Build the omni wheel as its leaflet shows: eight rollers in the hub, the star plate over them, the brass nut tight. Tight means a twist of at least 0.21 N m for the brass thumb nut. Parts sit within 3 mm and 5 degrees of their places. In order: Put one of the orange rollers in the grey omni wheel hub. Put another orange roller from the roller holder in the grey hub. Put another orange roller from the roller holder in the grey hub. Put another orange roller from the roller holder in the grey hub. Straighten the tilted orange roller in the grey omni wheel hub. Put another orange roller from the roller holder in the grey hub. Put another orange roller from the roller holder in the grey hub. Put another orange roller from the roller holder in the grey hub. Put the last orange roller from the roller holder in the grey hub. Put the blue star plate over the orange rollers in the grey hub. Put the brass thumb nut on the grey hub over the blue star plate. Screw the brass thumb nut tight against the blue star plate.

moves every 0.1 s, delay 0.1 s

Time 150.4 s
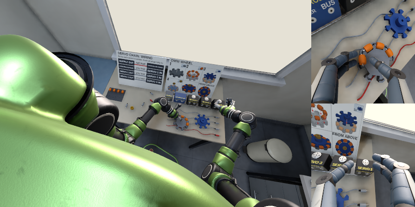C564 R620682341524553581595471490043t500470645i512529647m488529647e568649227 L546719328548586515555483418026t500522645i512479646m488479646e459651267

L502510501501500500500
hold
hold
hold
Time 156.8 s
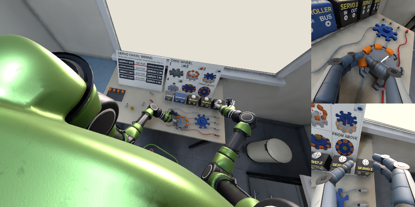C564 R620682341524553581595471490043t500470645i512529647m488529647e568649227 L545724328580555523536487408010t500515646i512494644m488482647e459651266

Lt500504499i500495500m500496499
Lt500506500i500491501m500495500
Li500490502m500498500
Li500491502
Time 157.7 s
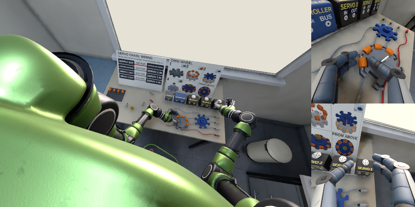C564 R620682341524553581595471490043t500470645i512529647m488529647e568649227 L545724328580555523536487408025t500522645i512479646m488478647e459651266

L500494499
L499488500500499500500
L497480500501498501500
L489471504502496502500
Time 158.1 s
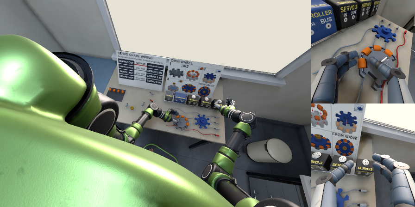C564 R620682341524553581595471490043t500470645i512529647m488529647e568649227 L545721328580555524536487408026t500522645i512479646m488478647e458651265

L476465510503494504500
L459468518504491506500
L443478526504489508500
L432489531505487508500
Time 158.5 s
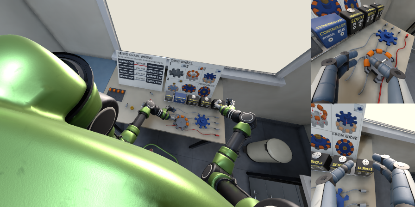C564 R620682341524553581595471490043t500470645i512529647m488529647e568649227 L537712332576557530542491410026t500522645i512479646m488478647e455651258

L426496534505486509500
L424499534506486509500
L424500534506486509500
L424500534506486510500
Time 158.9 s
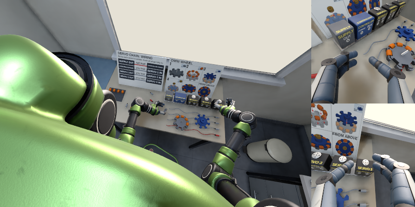C564 R620682341524553581595471490043t500470645i512529647m488529647e568649227 L514710343565562544555501417026t500522645i512479646m488478647e457650252

L424500535506486510500
L423500535506486510500
L423500535505486510500
L423500535505486510500
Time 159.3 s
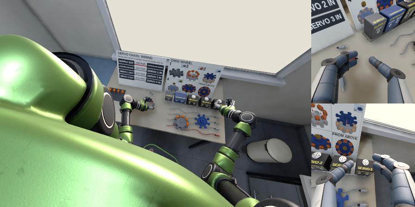C564 R620682341524553581595471490043t500470645i512529647m488529647e568649228 L490710354552564557566512426026t500522645i512479646m488478647e462650253

L423500536505485510500
L424500536506485510500
L424500536506485510500
L424500536506486510500
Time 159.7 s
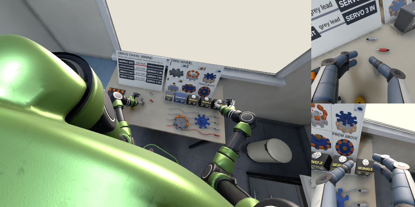C564 R620682341524553581595471490043t500470645i512529647m488529647e568649227 L465710366535565567575523438026t500522645i512479646m488478647e463651260

L424501535506486510500
L426505534506486509500
L430511532505486509500
L441515528505488508500
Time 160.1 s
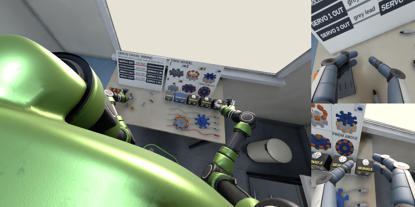C564 R620682341524553581595471490043t500470645i512529647m488529647e568649227 L441711377518563575581534452026t500522645i512479646m488478647e460651270

L454516522504490507500
L469513514503493505500
L483507507
hold
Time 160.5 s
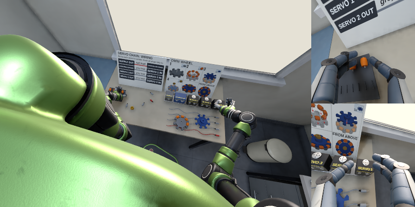C564 R620682341524553581595471490043t500470645i512529647m488529647e568649227 L426716385506561579583542462026t500522645i512479646m488478647e454650278

L498500500500499501500
hold
hold
L501504501
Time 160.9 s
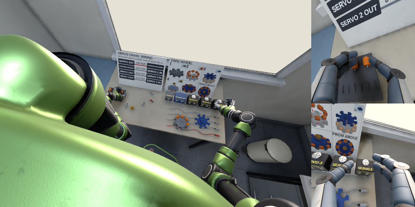C564 R620682341524553581595471490043t500470645i512529647m488529647e568649227 L425716385504561579583542463026t500522645i512479646m488478647e454650278

L501509504500499501500
L501516506
L501519506
L501517504500499500500
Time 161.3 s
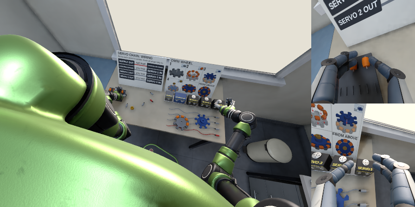C564 R620682341524553581595471490043t500470645i512529647m488529647e568649227 L426720387503561579583543464026t500522645i512479646m488478647e453650280

L501512503
hold
hold
hold
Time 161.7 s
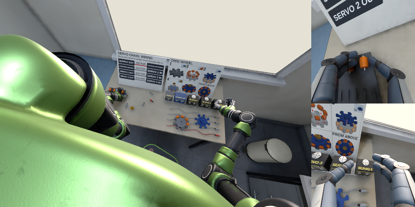C564 R620682341524553581595471490043t500470645i512529647m488529647e568649227 L426724388503561579583543464025t500521645i512479646m488478647e452650282

Lt500501500
hold
hold
Lt500496500i500505500m500506499
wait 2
Lt500496500i500505500m500505500
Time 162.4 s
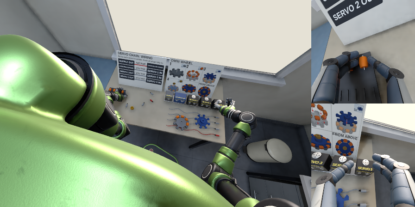C564 R620682341524553581595471490043t500470645i512529647m488529647e568649227 L426724388503561579583543464018t500518645i512483646m488483646e452650282

L500499499t500496500i500505500m500504500
Lt500499500i500501500m500501500
Lt500497499i500501499m500503499
Lt500494497i500503498m500506497
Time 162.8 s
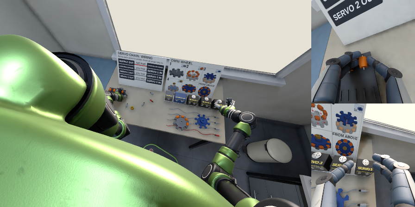C564 R620682341524553581595471490043t500470645i512529647m488529647e568649227 L426724388503561579583543464014t500516646i512487646m488484647e452650282

Lt500493497i500504498
Lt500492497i500505498m500508497
Lm500509497
hold
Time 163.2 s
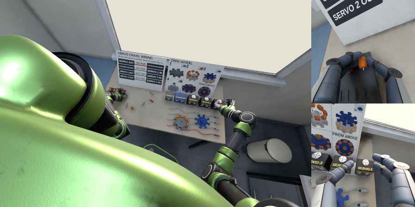C564 R620682341524553581595471490043t500470645i512529647m488529647e568649227 L426724388503561579583543464010t500514644i512491644m488484646e452650282

Lm500510497
hold
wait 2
L500496499
L501491498
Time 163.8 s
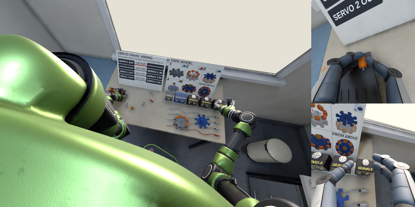C564 R620682341524553581595471490043t500470645i512529647m488529647e568649227 L426724388503561579583543464009t500514644i512492644m488484647e452650282

L505481497500501501500
L511467496500503501500
L526461493500506501500
L545463487500509502500
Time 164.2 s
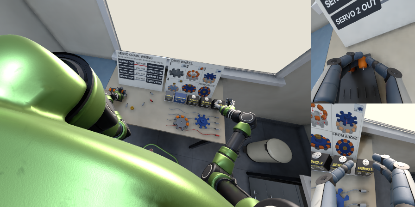C564 R620682341524553581595471490043t500470645i512529647m488529647e568649227 L428718387504561579582543463009t500514644i512492644m488484647e455651278

L564474481500511503500
L576485477501512503500
L581493473501513503500
L581498471501513503500
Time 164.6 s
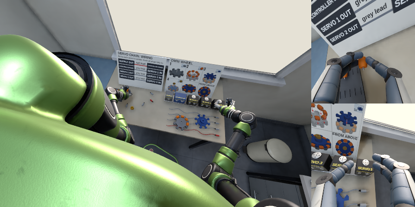C564 R620682341524553581595471490043t500470645i512529647m488529647e568649227 L444710383510562578577545455009t500514644i512492644m488484647e460651270

L580499468501513503500
L579500466500514503500
L578500462500514503500
L577500459500514502500t500495498m500511496
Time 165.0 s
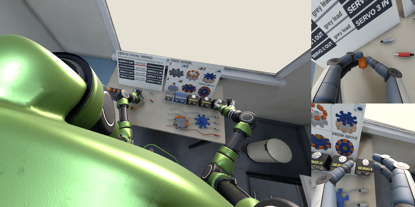C564 R620682341524553581595471490043t500470645i512529647m488529647e568649227 L470709373518562577568549445009t500514644i512492644m488484647e462650257

L575500455501514502500
L573500453501514502500
L571500451501514503500
L570500449500514503500
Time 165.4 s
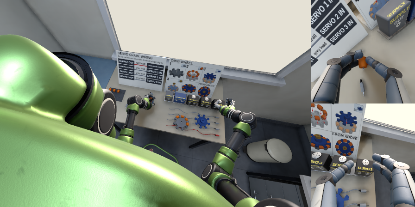C564 R620682341524553581595471490043t500470645i512529647m488529647e568649227 L495709360527562573557551436009t500514644i512492644m488484647e456649247

L569500446500514503500
L567500444500514502500
L566500443500514502500
L565499442500514502500
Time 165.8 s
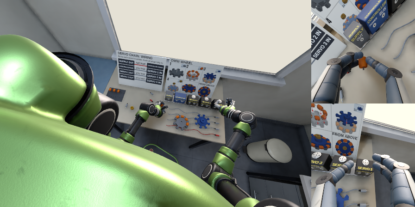C564 R620682341524553581595471490043t500470645i512529647m488529647e568649228 L517709344534564569545553428009t500514644i512492644m488484647e446647246

L564500440500514503500
L563500439500514503500
L562501438499514503500
L561503438499514503500
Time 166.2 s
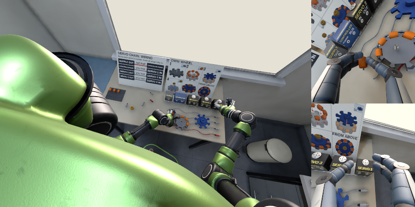C564 R620682341524553581595471490043t500470645i512529647m488529647e568649228 L540709323543565563531555423009t500514644i512492644m488484647e440648257

L555510444499513502500
L542522456500511502500
L527528471
L514526485499505501500
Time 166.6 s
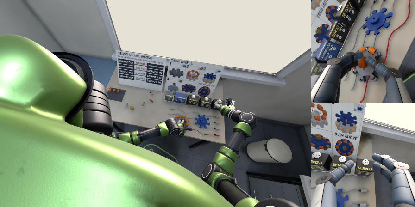C564 R620682341524553581595471490043t500470645i512529647m488529647e568649227 L556712307548566557520556419009t500514644i512492644m488484647e444650264

L506517493
hold
hold
hold
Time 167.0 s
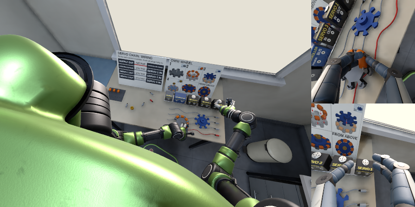C564 R620682341524553581595471490043t500470645i512529647m488529647e568649227 L560719303550567555516555418009t500514644i512492644m488484647e448650266

hold
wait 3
L499503500
L499506500501499499500t500495499m500512495
L499507500
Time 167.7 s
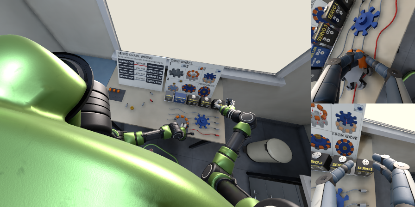C564 R620682341524553581595471490043t500470645i512529647m488529647e568649228 L560720304550567555516555418009t500514644i512492644m488484647e448650266

L499506499
L500505499
L501505500501500499500
L500505499502500496500
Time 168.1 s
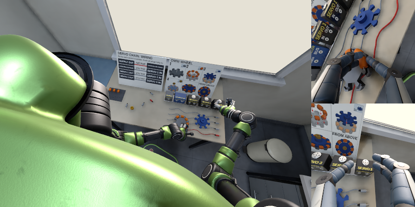C564 R620682341524553581595471490043t500470645i512529647m488529647e568649228 L560722304550566556517555419010t500515645i512492644m488485646e449650266

L498505499504500493500
L497506498504500491500
L496505498504500492500
L497503498503500494500
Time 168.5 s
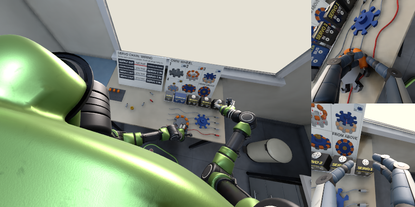C564 R620682341524553581595471490043t500470645i512529647m488529647e568649228 L560724304554561558521557421010t500515645i512492644m488485646e447650266

hold
hold
hold
hold
Lt500497499m500505498
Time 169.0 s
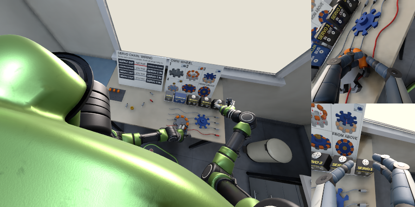C564 R620682341524553581595471490043t500470645i512529647m488529647e568649228 L559724303557557559523558422009t500515645i512492644m488485646e446650266

Lt500501500m500501500
Lt500502500i500498500m500499500
Lt500503500i500497500m500498500
Lt500504500i500495501m500496500
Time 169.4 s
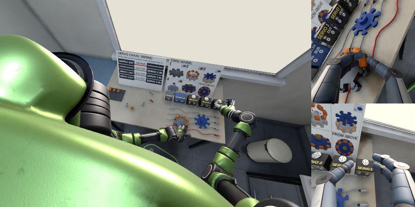C564 R620682341524553581595471490043t500470645i512529647m488529647e568649228 L559724303557557559523558422012t500517645i512491644m488483646e445650266

Lt500504500
L500499500i500494501m500498500
Lt500502500i500493501m500499500
Li500493501
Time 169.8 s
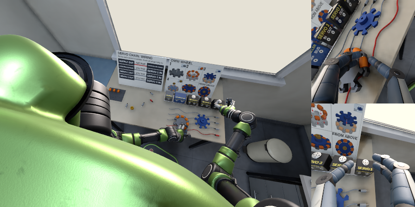C564 R620682341524553581595471490043t500470645i512529647m488529647e568649228 L559724303557557559523558422021t500521645i512486645m488480646e445650266

Lt500501500i500495501m500499500
Li500497501
hold
L500497499
L500494499
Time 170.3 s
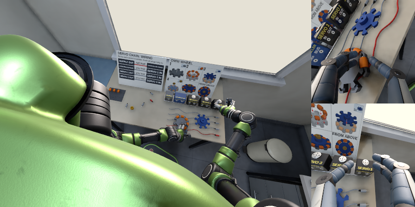C564 R620682341524553581595471490043t500470645i512529647m488529647e568649228 L559724303557557559523558422025t500522645i512480646m488479646e446650266

L499488500
L498479501500499500500
L492471509500497500500
L483464520499494499500
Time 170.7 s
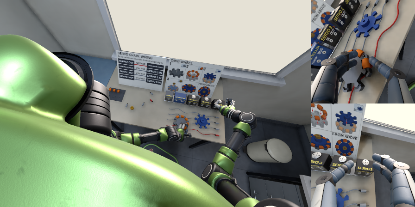C564 R620682341524553581595471490043t500470645i512529647m488529647e568649228 L559720304556557559524558422025t500522645i512480646m488479646e444650265

L471468535499492499500
L460478548499490498500
L452490557499489498500
L447496561499489498500
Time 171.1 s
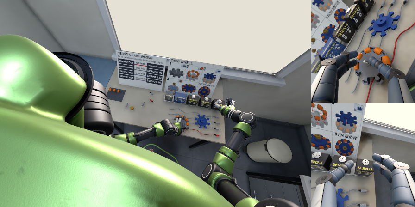C564 R620682341524553581595471490043t500470645i512529647m488529647e568649228 L550711315552558563531556423025t500522645i512480646m488479646e439649261

L445499561499489498500
L443499560499488498500
L441500558499488498500
L439500557499488498500
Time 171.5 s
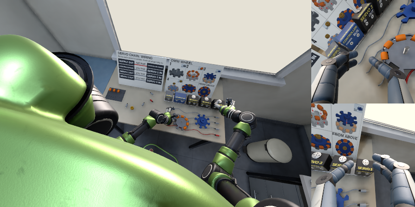C564 R620682341524553581595471490043t500470645i512529647m488529647e568649228 L533710335546558568541554426025t500522645i512480646m488479646e441647251

L436500555499488498500
L434500553499488499500
L432500549499488499500
L430499547499488499500
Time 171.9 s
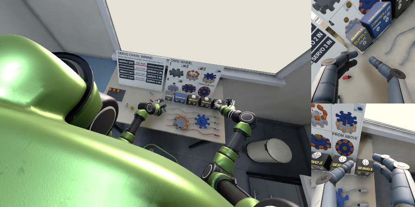C564 R620682341524553581595471490043t500470645i512529647m488529647e568649228 L512710352538558572551551431025t500522645i512480646m488479646e450648247

L428499543499487499500
L426500540499487499500
L424500537499487499500
L422500533499488499500
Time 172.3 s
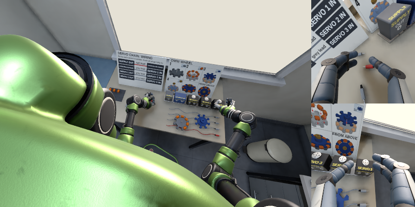C564 R620682341524553581595471490043t500470645i512529647m488529647e568649227 L490710366530558576561550438025t500522645i512480646m488479646e459649250

L421500530498488498500
L420500527498488499500
L419500524498488499500
L419500521498488499500
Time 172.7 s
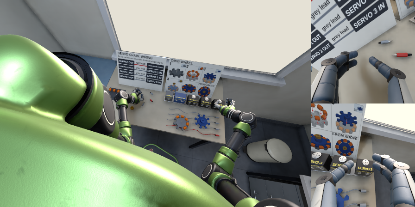C564 R620682341524553581595471490043t500470645i512529647m488529647e568649227 L462710377521559578570547446025t500522645i512480646m488479646e462651262

L418500519498488499500
L418501518498488499500
L420505516498488499500
L425510514498488498500
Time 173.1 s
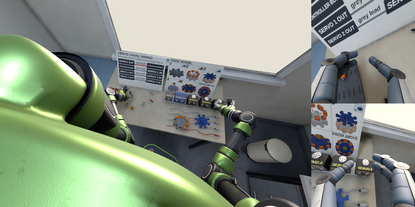C564 R620682341524553581595471490043t500470645i512529647m488529647e568649227 L439711382513560579576545453025t500522645i512480646m488479646e459651271

L436514511499489498500
L450515509499490499500
L466513506499493500500
hold
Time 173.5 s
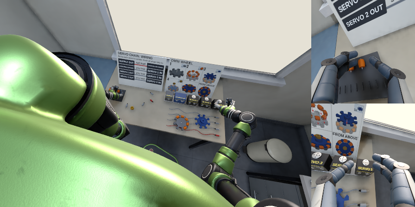C564 R620682341524553581595471490043t500470645i512529647m488529647e568649227 L419715386505561579582543462025t500522645i512480646m488479646e451650281

hold
hold
hold
hold
hold
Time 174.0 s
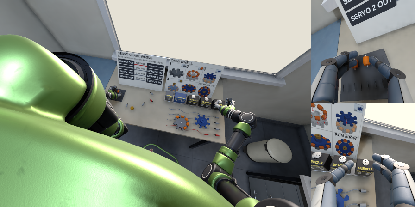C564 R620682341524553581595471490043t500470645i512529647m488529647e568649227 L416717387503561579583543464025t500522645i512480646m488479646e449649284

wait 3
L501504501
L501509504
L502515506
L501518507
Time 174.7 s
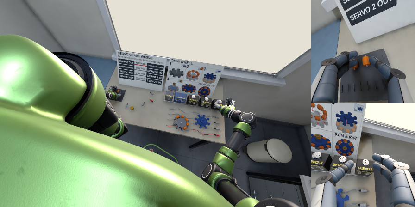C564 R620682341524553581595471490043t500470645i512529647m488529647e568649227 L416718387503561579583543464025t500522645i512480646m488479646e449649284

L501516505
L501512503
hold
L500502499
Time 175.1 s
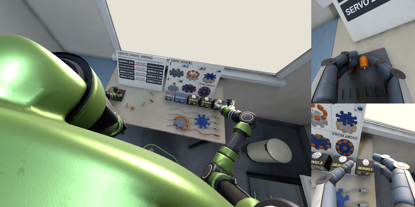C564 R620682341524553581595471490043t500470645i512529647m488529647e568649227 L416723389503561579583543464025t500522645i512480646m488479646e447648287

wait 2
L500500499
hold
Lt500496500i500504500m500504500
hold
Lt500496500m500504500
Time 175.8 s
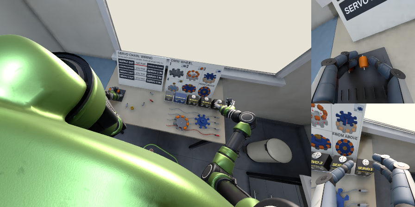C564 R620682341524553581595471490043t500470645i512529647m488529647e568649227 L416724390503561579583543464024t500521645i512480646m488480646e446648288

Lt500496500i500504500m500504500
Lt500496500i500504500m500504500
Lt500501500m500501500
Lt500499499i500500499m500502499
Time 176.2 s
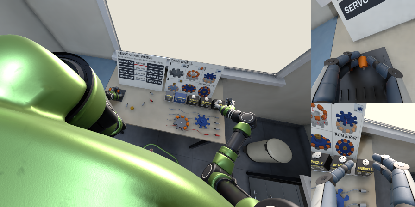C564 R620682341524553581595471490043t500470645i512529647m488529647e568649227 L416724390503561579583543464015t500516645i512485646m488483647e446648288

Lt500495498i500502499m500505498
Lt500490496i500504498m500507497
Lt500491497
Li500504499m500508498
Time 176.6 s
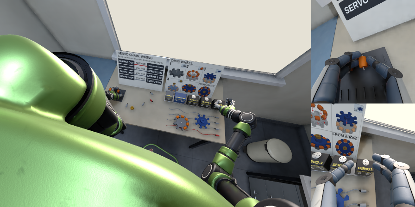C564 R620682341524553581595471490043t500470645i512529647m488529647e568649227 L416724390503561579583543464012t500515644i512487645m488484646e446648288

Lt500494498m500509497
Lm500510497
hold
L501496499m500511496
L501491498
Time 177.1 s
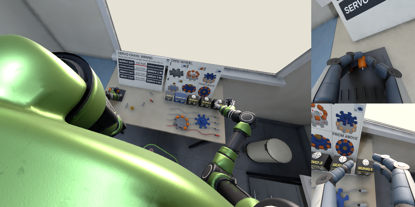C564 R620682341524553581595471490043t500470645i512529647m488529647e568649227 L416724390503561579583543464009t500513644i512491644m488483647e446648288

L505480496501502500500
L509467494501505501500
L523461488501510501500
L541464479501516502500
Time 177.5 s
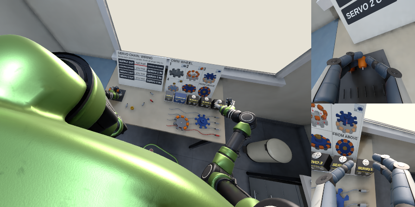C564 R620682341524553581595471490043t500470645i512529647m488529647e568649227 L417719389504561579582543462009t500513644i512491644m488483647e448649285

L558474471501521503500
L569485465502524503500
L574493462502525503500
L576498461502526503500
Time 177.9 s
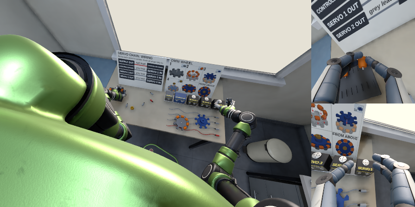C564 R620682341524553581595471490043t500470645i512529647m488529647e568649227 L436710380520561577570546445009t500513644i512491644m488483647e458651273

L576499460502526503500
L575500459502526503500
L574499459502525503500
L574499458502525503500
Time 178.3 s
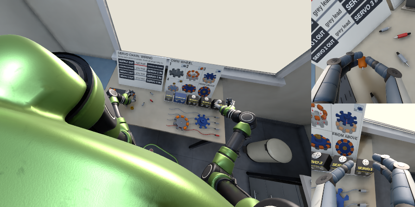C564 R620682341524553581595471490043t500470645i512529647m488529647e568649227 L458709369536561571553549431009t500513644i512491644m488483647e462651264

L574499457501525503500
L573500457501526502500
L572500456501526502500
L572500455502526502500
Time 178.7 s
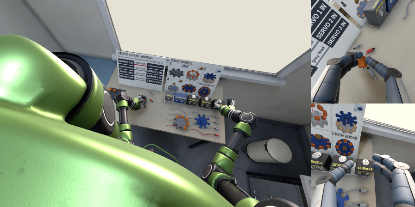C564 R620682341524553581595471490043t500470645i512529647m488529647e568649227 L485709354554562558527552419009t500513644i512491644m488483647e462650252

L571499454502525503500
L570499453502525503500
L569499450501526503500t500495499m500512496
L567500448501526502500
